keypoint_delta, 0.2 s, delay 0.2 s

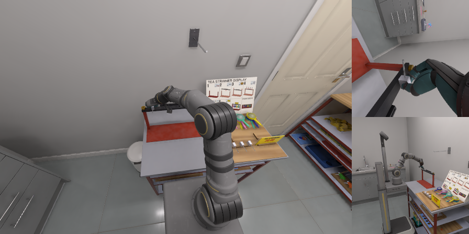R -147 498 555, -11 81 58, -99 -3 -14, 9, tips 15 28 104, 18 49 105, 6 50 105. Base. Head -8 47. Camera 1553, 0 73 68, 100 0 0

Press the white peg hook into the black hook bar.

R501500500503500501494500499t500499500i500502500m500501500
